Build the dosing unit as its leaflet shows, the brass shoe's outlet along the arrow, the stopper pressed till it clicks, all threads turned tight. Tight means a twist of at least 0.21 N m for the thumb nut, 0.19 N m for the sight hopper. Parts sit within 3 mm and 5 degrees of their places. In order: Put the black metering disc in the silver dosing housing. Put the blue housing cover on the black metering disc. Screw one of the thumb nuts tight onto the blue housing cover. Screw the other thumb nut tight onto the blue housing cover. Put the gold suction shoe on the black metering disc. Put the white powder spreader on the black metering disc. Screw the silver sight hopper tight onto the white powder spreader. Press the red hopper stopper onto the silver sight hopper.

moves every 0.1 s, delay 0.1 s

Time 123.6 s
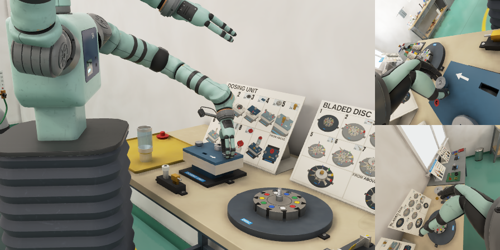C516 R517516517560543567558533426081t513490603i518589604m503590605e433461454 L530626606500600500476500597035t515485604i519437606m505437605e470552662

Lt498500500i501500500
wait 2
L499498500
L499496500
L499489500
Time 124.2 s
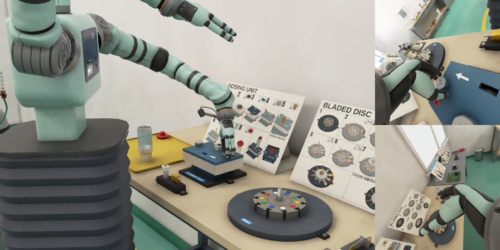C516 R517516517560543567558533426081t513490603i518589604m503590605e433461454 L530626606500600500476500597037t513486604i520436605m505436605e470552662

L498482499500499500500
L493482498498493502500
L486487498497486505500i500501500e493485513
L480494497496479507500
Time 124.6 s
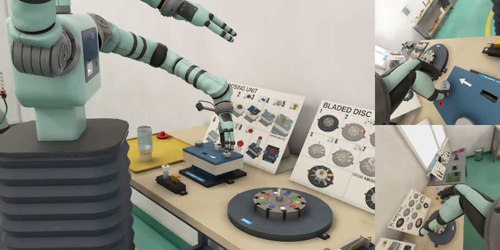C516 R517516517560543567559533426081t513490603i518589604m503590605e433461454 L528620605498600499469501595037t513485604i520436605m505436605e469548665

L477499497495474508500
L475502497494471508500t500496500i499502500m500502500
L474502496493470507500t500499500i500501500m500501500
L473501495491471507500t500496500i500503500m500502500
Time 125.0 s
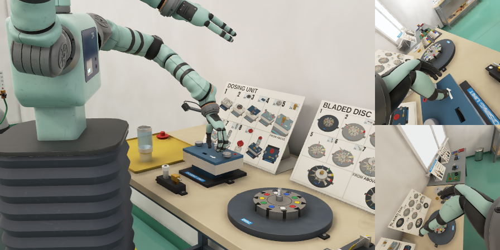C516 R517515517560543567559533426081t513490603i518589604m503590605e433461454 L518620604490599488434502575034t513484604i520438605m505437605e464542671

L472502495490472507500t500501500i501500500m501500500
L472502496491471506500t500500501i500499500m500501500
L473502497491470504500i500499500
L473502497490470503500
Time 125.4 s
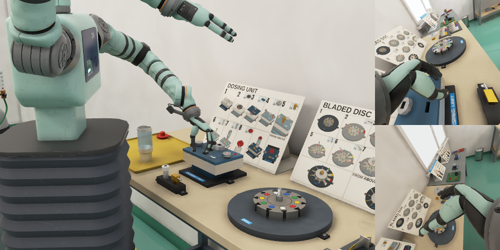C516 R517516517560543567559533426081t513490603i518589604m503590605e433461454 L506621601489595470408502539033t513484604i520438605m506438605e451549677

L473503497490470502500
L473503496490470501500
L472503496490470500500
L471504496490470499500
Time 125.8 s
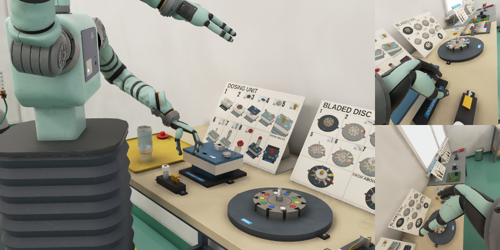C516 R517516517560543567559533426081t513490603i518589604m503590605e433461454 L495622599504588453400502495033t513483605i520438605m505438605e427566675

L472504496490470498500
L473507494491470497500
L477512492492472497500
L487516491495481498500
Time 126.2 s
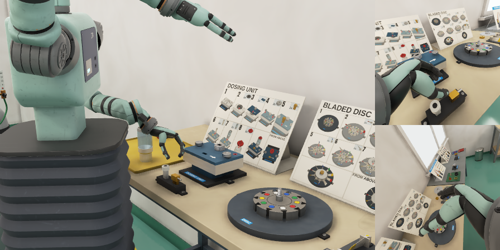C516 R516515517560543567559533426081t513490603i518589604m503590605e434461454 L483625596532579448414501448033t513483605i520438605m505438605e390584651

L497517491498491499500
L501511494499497500500
L501504498
hold
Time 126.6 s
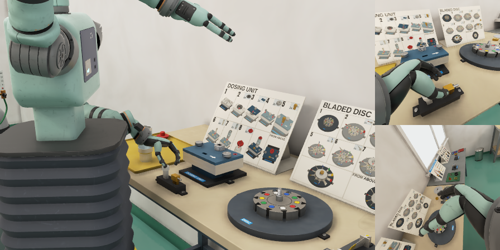C516 R516515517560543567559533426081t513490603i518589604m503590605e433461454 L482630593537577449419500442033t513483605i520438605m505438605e386587643

hold
hold
hold
L502505497
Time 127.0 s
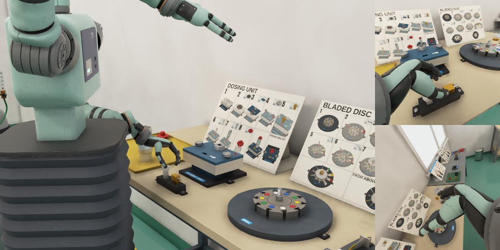C516 R517515517560543567559533426081t513490603i518589604m503590605e434461454 L482630594537577449419500442033t513483605i520438605m505438605e386587643

L505511495e506506496
L506514494e508507494
L506515493t500495499i500503500m500502500e507507492
L505513493t500493499i500505500m500505500e506506491
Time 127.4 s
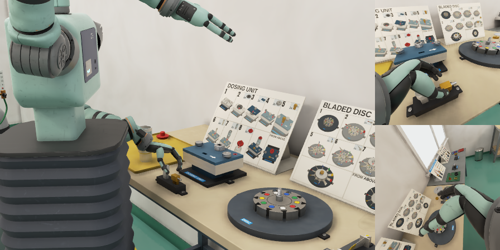C516 R517516517560543567558533426081t513490603i518589604m503590605e433462454 L484635591537577449419500442033t513483605i520438605m505438605e388589641

L503510495i500505500e505504493
L501505498t500496500i500505500m500505500e503502497
Lt500497500i500505500m500505500e501501499
L500499500t500497500i500505500m500505500
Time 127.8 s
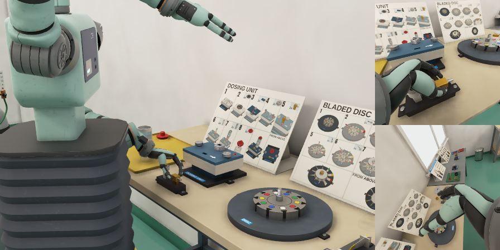C516 R517515517560543567559533426081t513490603i518589604m503590605e433461454 L486639589537577449419500442020t513477604i520444605m505444605e390591639

Lt500497500i500506500m500505500
L500499500t500499500i500506500m500503500
Li500501500m500501500
Lt501494499i499502499m500502499
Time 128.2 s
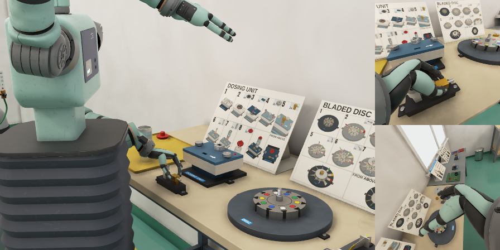C516 R517515517560543567559533426081t513490603i518589604m503590605e433462454 L486639589537577449419500442016t513477605i521449606m505448606e390591639

Lt501489497i499503498m500503498
Lt501488497i499504498m500504498
Lt501488497i499506498m500506498
L501499501
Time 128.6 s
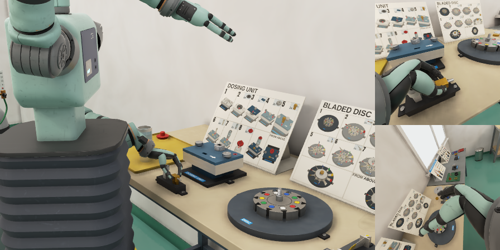C516 R517515517560543567559533426081t513490603i518589604m503590605e433462454 L486639589537578449419500442014t513474604i520448605m505448605e390591639

hold
hold
L500499500500499500500
hold
